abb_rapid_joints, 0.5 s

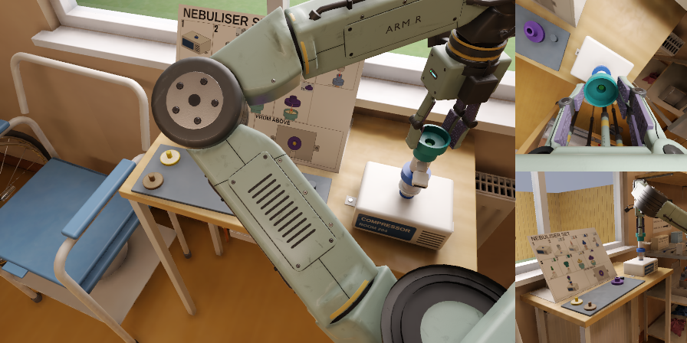R joints -13 114 61 118 -125 -102 93, 424 -285 225, 1 1 -100, -47 -88 -1, 52. Torso joints 615. Camera 251 179 647, 53 -37 -77, -61 -79 -4
MoveAbsJ [-12.6,114.1,60.6,117.9,-125.5,-102.3,92.6], vmax, fine, tool0;
g_MoveTo 52.0;
Set_torso [615.3];

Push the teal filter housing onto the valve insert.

MoveAbsJ [-12.6,114.3,60.2,117.8,-125.5,-102.5,92.1], vmax, fine, tool0;
g_MoveTo 67.1;
